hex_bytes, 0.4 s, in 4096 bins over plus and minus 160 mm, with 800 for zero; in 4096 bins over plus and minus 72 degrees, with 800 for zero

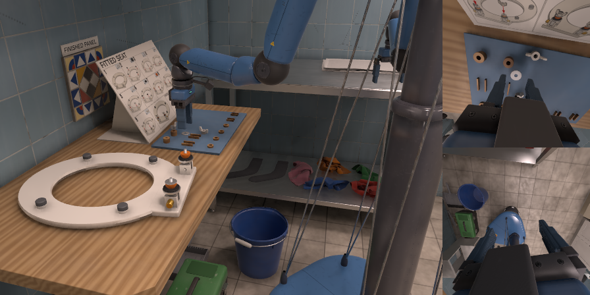R 657 398 1471, 0 100 0, 100 0 -1, 94. L -130 460 1191, 0 100 0, 29 0 96, 44. Base. Camera 509, -1 42 91, 100 2 0

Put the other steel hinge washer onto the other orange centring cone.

8008008008008008000008077FC835800800800887800800800
